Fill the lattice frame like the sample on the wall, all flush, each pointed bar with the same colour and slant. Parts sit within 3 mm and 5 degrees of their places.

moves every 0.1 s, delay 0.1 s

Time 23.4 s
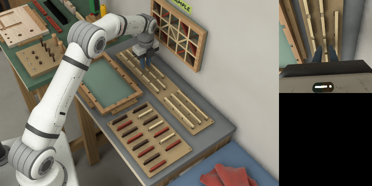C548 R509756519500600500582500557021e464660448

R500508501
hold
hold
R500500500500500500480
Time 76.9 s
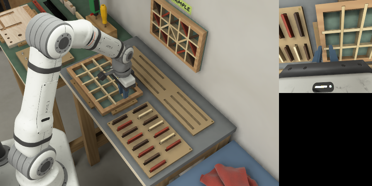C548 R492751470499600500443500582020e450631415

R530506480
R521506486
R512505492
R505502496
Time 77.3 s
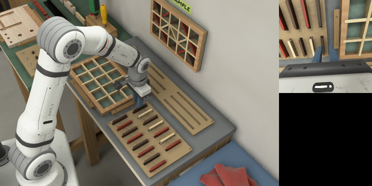C548 R503753463499600500443499582020e454632414

hold
hold
hold
R500510501
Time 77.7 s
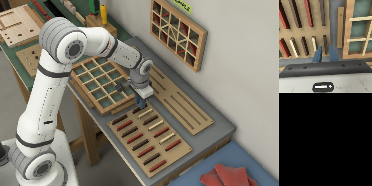C548 R504754462500600500443500582020e455633414

R501518501
R501517501
R500508500
R500502500
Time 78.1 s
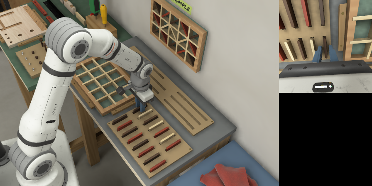C548 R504760462500600500443500582020e458635417

R500501500
R500500500500500500480
hold
hold
